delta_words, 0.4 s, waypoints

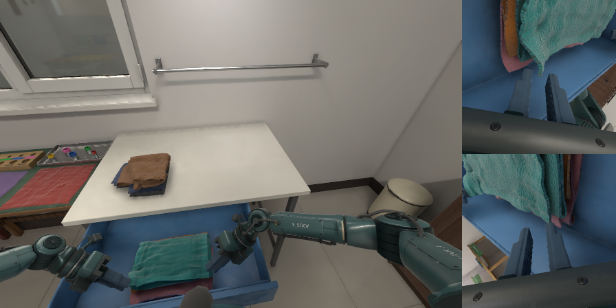R -54 601 235, -67 67 -32, 66 73 17, 18. L -304 601 190, 72 69 -11, 69 -72 4, 18. Base. Camera 1337, 0 60 80, 100 0 0

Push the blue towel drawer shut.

R right 19 up 26 tipaway 0 L left 18 up 25 near 6 tipaway 0 B500500500
